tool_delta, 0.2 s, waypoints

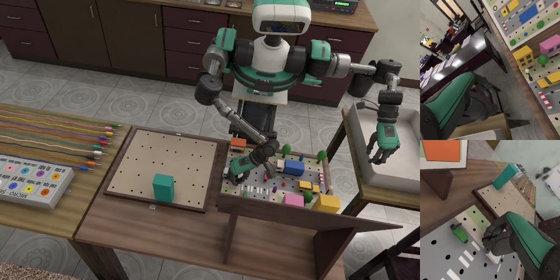R 163 946 652, 1 100 4, -100 1 -9, 3, tips 17 37 124, 24 54 125, 5 55 125, -10 43 56, -22 42 51. L 643 766 659, 0 100 0, 1 0 100, 25, tips 15 -27 124, 24 -67 125, 7 -67 125, -10 -40 66, -22 -39 60. Base. Camera 1790, 4 73 68, 100 -5 0

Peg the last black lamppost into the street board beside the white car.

R499500505500500500497t499529487i498488494m500482489r500500500l501499500 L500500500500500500501t500500500i500500500m500500500r500500500l500500500 B500500500
